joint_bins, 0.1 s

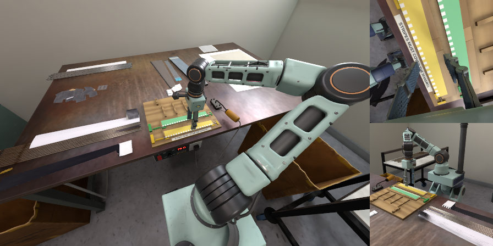R joints 80 60 101 127 -60 78 140, 388 -53 877, 4 3 -100, 100 -5 4, 59. Torso joints 236. Base. Head -18 50. Camera -6 113 1368, 61 -20 -77, -31 -95 0

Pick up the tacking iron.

147 138 132 131 125 117 130 111 129 128 128 128 128 128
